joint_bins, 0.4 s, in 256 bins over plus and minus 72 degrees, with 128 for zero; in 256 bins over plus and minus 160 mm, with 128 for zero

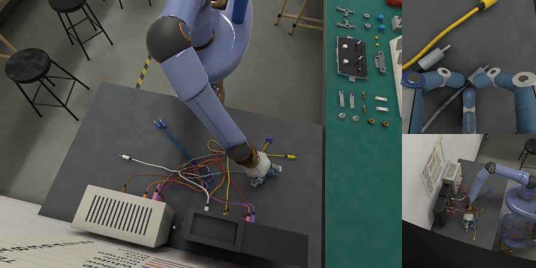R joints -1 66 39 94 -7 18 -13, 481 368 7, -5 55 -83, 83 49 28, 14, tips 0 -16 133, 13 8 132, -13 8 133. Torso joints 574. Base. Camera 727 165 809, -39 -7 -92, -22 98 2

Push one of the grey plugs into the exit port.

128 128 128 128 128 128 128 6 128 134 128 126 126 128 132 125 128 128 128 128 128
